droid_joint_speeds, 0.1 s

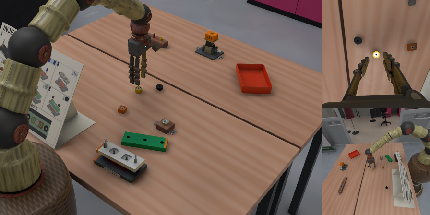R joints -22 35 21 70 -1 54 -87, 682 258 78, 0 -1 -100, -94 -33 1, 48. Torso joints 236. Base. Camera -245 -981 1100, 52 60 -61, 78 -62 5

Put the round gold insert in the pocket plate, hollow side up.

[0.00, 0.04, 0.03, 0.00, 0.00, -0.07, 0.00, 0.64, 0.000, 0.000, 0.000, 0.00]
